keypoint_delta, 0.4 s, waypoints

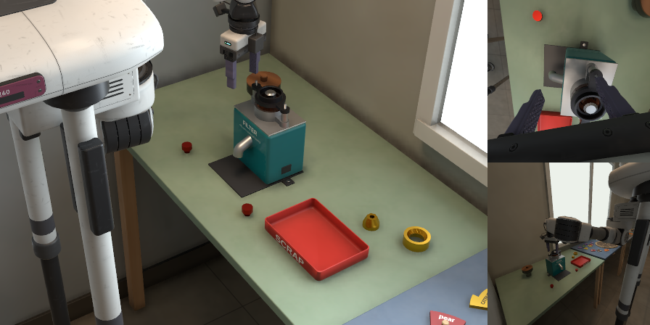R 13 969 1595, 0 100 0, 61 0 80, 74. Base. Camera 1212, 1 61 79, 100 -2 0

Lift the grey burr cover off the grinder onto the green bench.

R562517485480500522522500477 B500500500
